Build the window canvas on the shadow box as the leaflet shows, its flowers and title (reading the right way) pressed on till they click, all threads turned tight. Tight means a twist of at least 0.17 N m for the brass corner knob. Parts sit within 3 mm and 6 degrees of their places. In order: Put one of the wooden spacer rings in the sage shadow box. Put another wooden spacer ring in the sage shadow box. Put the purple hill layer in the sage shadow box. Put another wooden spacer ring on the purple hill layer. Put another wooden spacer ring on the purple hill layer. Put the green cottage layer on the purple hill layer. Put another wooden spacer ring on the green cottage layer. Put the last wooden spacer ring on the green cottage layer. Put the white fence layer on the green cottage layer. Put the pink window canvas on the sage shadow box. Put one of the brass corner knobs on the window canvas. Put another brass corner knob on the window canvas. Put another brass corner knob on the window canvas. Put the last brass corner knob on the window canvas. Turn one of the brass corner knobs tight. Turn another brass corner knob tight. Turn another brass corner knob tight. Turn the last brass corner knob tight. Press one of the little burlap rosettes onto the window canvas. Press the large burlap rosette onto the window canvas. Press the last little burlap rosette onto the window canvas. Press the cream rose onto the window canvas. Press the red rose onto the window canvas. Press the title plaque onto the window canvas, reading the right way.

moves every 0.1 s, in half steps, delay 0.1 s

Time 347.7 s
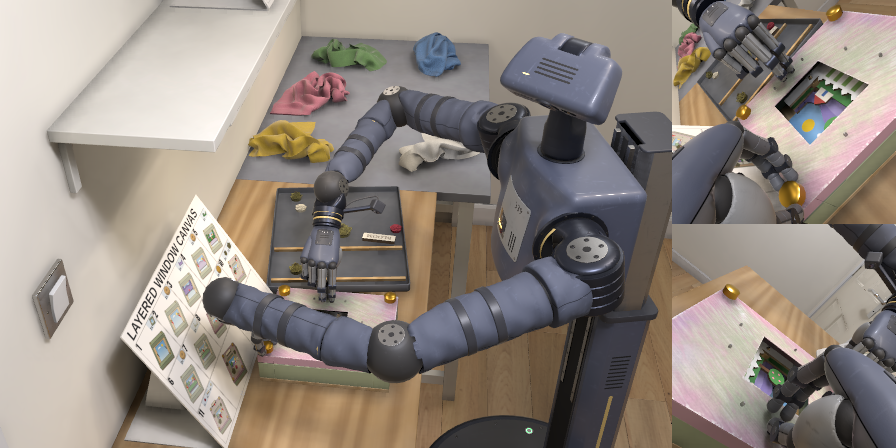C536 R493771560495596474487474404002t515539624i524556625m506556626r490540566l479539560e533718664 L464770523500600500464500407018t514471624i523437625m506438625r490457556l479459551e520718465

Lt500495499i500503499m500503499
L498502500500498500500t500499500i500501500m500501500
L498502498500496500500t500501500i500499500m500499500
L498500498500494500500t500502500i500497500m500497500
L498500500500486500500t500504500i500496500m500496500
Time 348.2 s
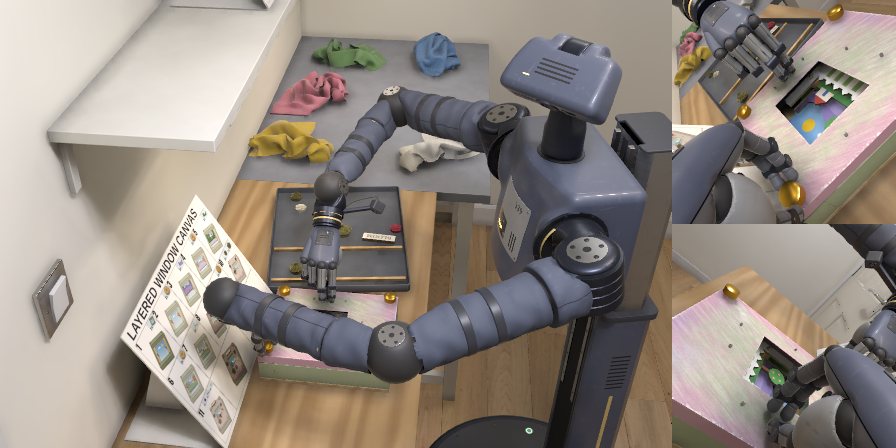C536 R493771560495596474487474404003t515539623i524556625m506556626r490540566l479539560e533718664 L464770523500600500466500406020t514472624i524436625m506437625r490457556l479459551e520718465

L496500500500470498500t500504500i500496500m500497500
L496500500500452500500t500502500m500498500
L498500500500440500500t501501500i500498500m500497500r500502503l500500503
L498502500500432500500t501501500r500502506l500501503
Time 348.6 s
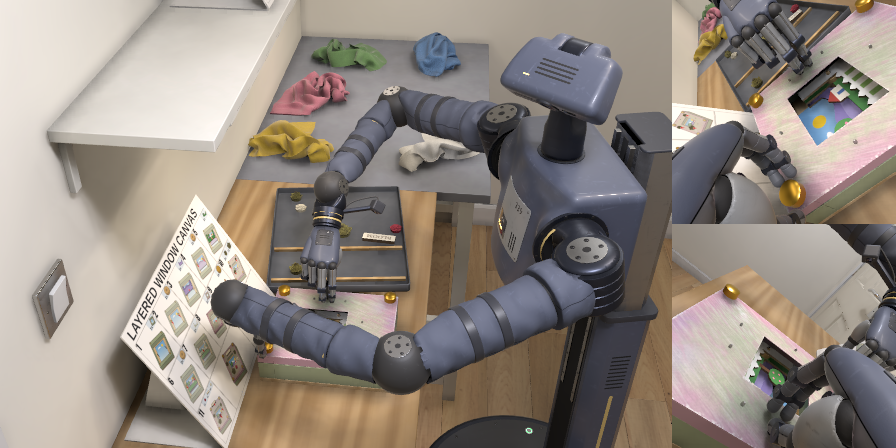C536 R493771560495596474487474404003t515539623i524556625m506556626r490540566l479539560e533718664 L464770523500600500486500401028t514475624i524431625m506433625r490457556l479459551e523719458

L498502502502428500500i500499500r500501504l501502506
Rt501477504 L498502502502430500500m500499500r500500502l500502504e523482454
L498500502500434500500r500500502l500500503
L496500502500436500500l500500502
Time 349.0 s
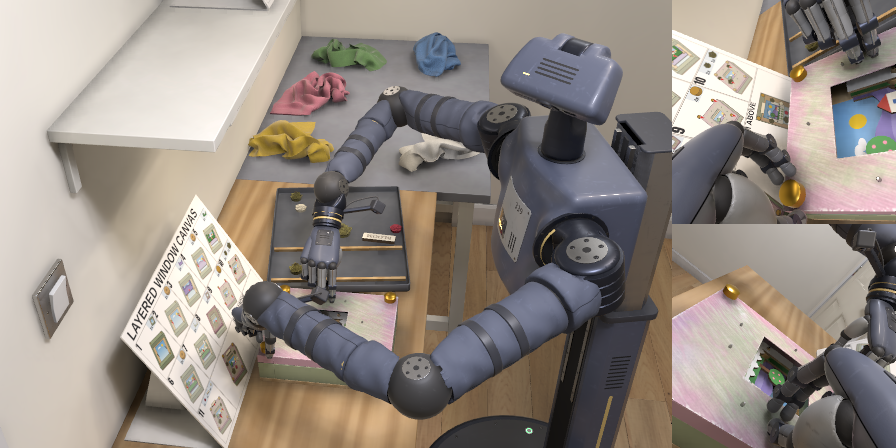C536 R493771559495596474487474404003t515538623i524556625m506556626r490540566l479539560e533718664 L464770523500600500536500407031t515476624i524430625m506430625r490459561l479461557e528718447

L496502502500440500500r500500502
L498502500502440498500r500500502
L498502500502440498500r500500502l500500501
L496502500500436500500r500500502
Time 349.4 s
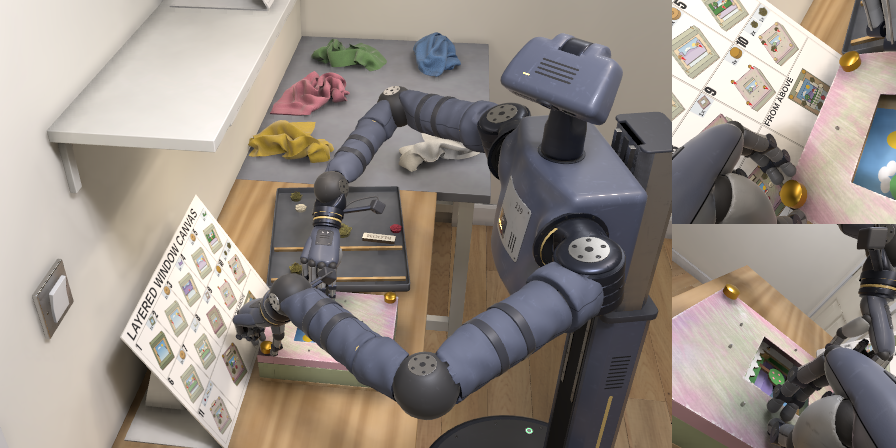C536 R493771560495596474487474404003t515539623i524556625m506556626r490540566l479539560e533718664 L464769523500600500573500432031t515476624i524430625m506430625r490459563l478461559e530714444

L496502502498428500500
L498502504500420500500r500501501e480504533
L498502504500412500500r500501501
L496502500500404500500
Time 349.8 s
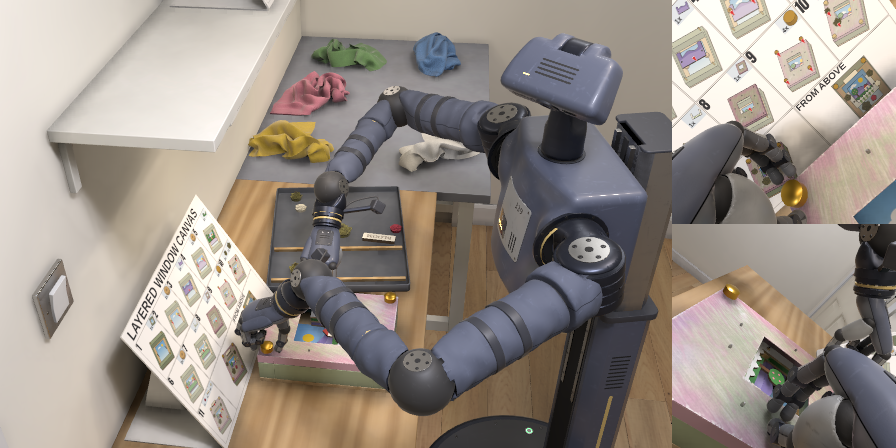C536 R493771559495596474487474404003t515538623i524556625m506556626r490540566l479539560e533718664 L464770523500600500597500477031t515476624i524430625m506430625r490459565l478461559e528714447

L496504502500400498500e464510574
Rt502477504 L496504502498402498500
Rt502478504 L498506502498408498500
L500506502498426498500
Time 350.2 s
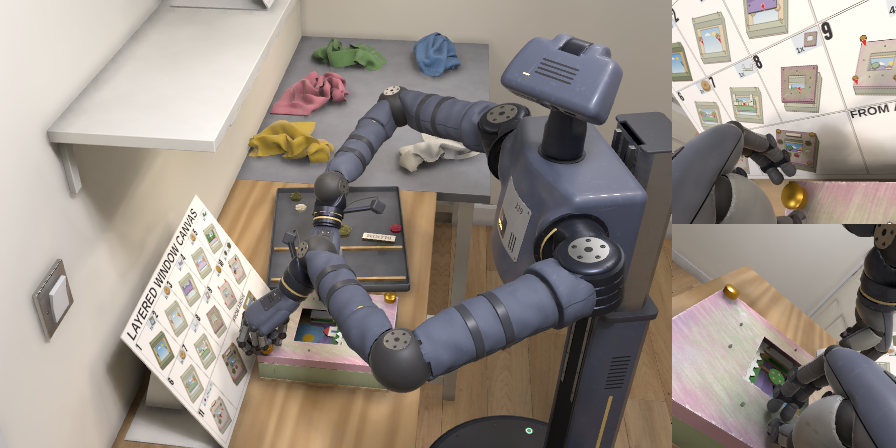C536 R493771560495596474487474404003t515539623i524556625m506556626r490540566l479539560e533718664 L463769523499600501589500545031t515476624i524430625m506430625r490460566l478461559e521717461

L500504500498460498500
Rt501478504
hold
hold
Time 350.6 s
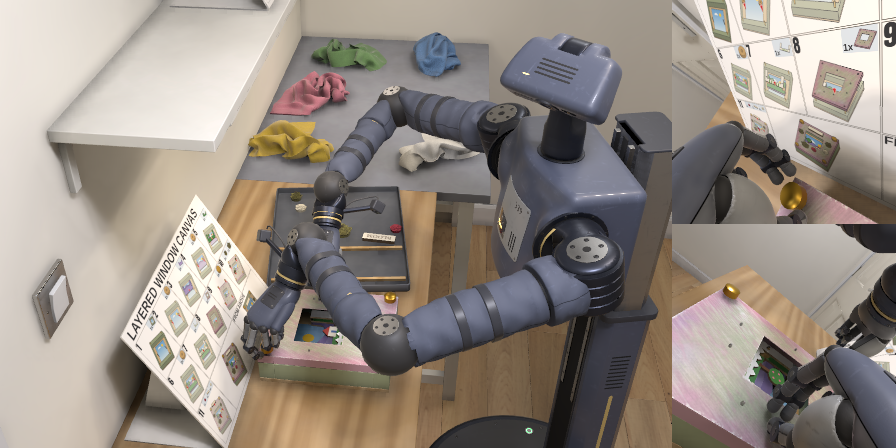C536 R493771560495596474487474404002t516539623i524556625m506556626r490540566l479539560e533718664 L464770523499600500569500573031t515476624i524430625m506430625r490460566l478461559e519719470

hold
hold
L498504504
hold
hold
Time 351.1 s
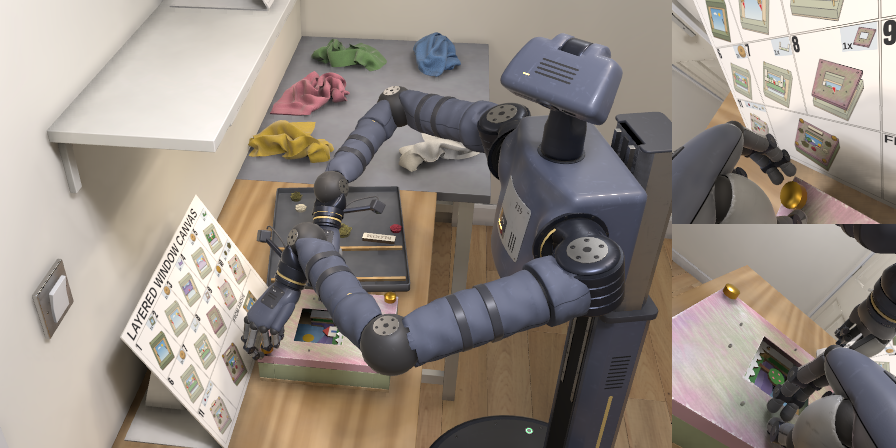C536 R493771560495596474487474404002t515539624i524556625m506556626r490540566l479539560e533718664 L464770523500600500569500572031t515476624i524430625m506430625r490460566l478461559e519719470

hold
Lt500496500i500505500m500505500
hold
Li500505500m500505500
Lt500497500i500505500m500505500
